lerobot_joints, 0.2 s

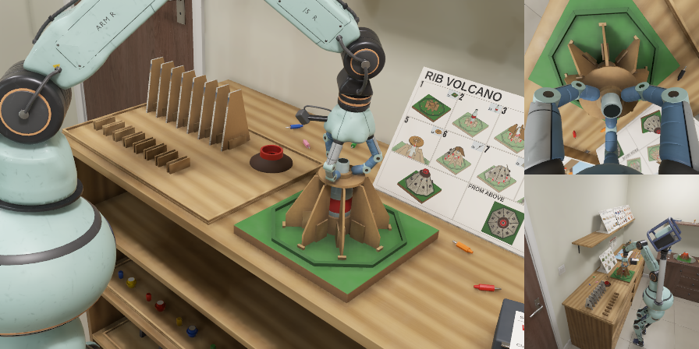R joints 37 35 89 12 53 -56, 442 -309 953, 3 9 -100, 98 20 5, 34, tips 0 -27 132, 21 11 132, -21 11 132. Torso joints 287. Base. Camera -461 -985 1567, 62 62 -49, 71 -70 3
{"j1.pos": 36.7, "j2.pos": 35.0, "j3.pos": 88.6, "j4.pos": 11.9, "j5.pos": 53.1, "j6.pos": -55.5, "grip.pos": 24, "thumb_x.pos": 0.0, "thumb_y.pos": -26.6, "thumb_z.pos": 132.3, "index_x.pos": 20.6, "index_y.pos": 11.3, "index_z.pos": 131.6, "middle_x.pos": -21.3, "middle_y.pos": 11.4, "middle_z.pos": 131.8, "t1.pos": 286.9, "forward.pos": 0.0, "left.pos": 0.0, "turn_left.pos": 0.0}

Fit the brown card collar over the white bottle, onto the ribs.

{"j1.pos": 36.7, "j2.pos": 35.0, "j3.pos": 88.5, "j4.pos": 11.8, "j5.pos": 53.1, "j6.pos": -55.5, "grip.pos": 13, "thumb_x.pos": 0.0, "thumb_y.pos": -23.4, "thumb_z.pos": 130.8, "index_x.pos": 17.1, "index_y.pos": 8.8, "index_z.pos": 130.2, "middle_x.pos": -16.3, "middle_y.pos": 8.1, "middle_z.pos": 128.8, "t1.pos": 286.9, "forward.pos": 0.1, "left.pos": -0.2, "turn_left.pos": 0.0}
